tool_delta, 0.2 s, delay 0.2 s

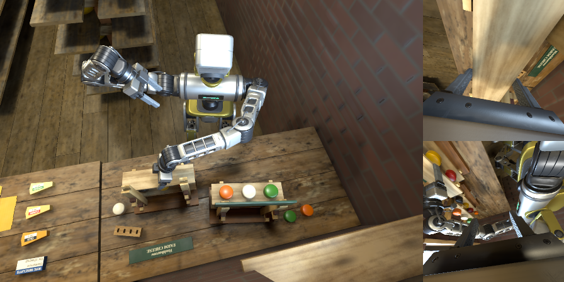R -181 637 492, 60 80 -3, 2 3 100, 69. L -191 883 249, -36 93 -10, 15 -5 -99, 87. Base. Camera 1119, 4 90 43, 100 -4 0

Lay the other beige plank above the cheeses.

R500500500 L502499506500500500514
